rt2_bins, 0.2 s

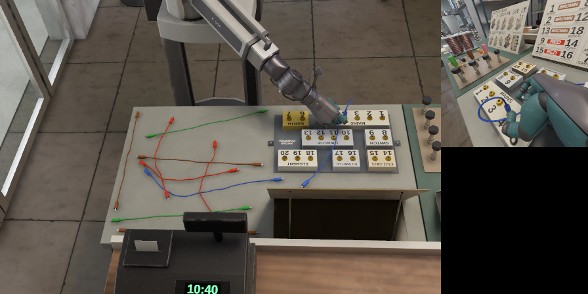R 374 552 58, -43 56 -71, 85 52 -10, 12, tips 17 26 104, 18 70 105, 6 36 87, -9 33 81, -18 33 71. Base. Camera 1724 432 1484, -63 -15 -76, -13 99 -9

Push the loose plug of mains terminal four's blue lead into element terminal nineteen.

0 138 119 155 131 115 127 220 128 128 128 128 128 128 128 128 128 128 127 127 128 128 128 128 128 128
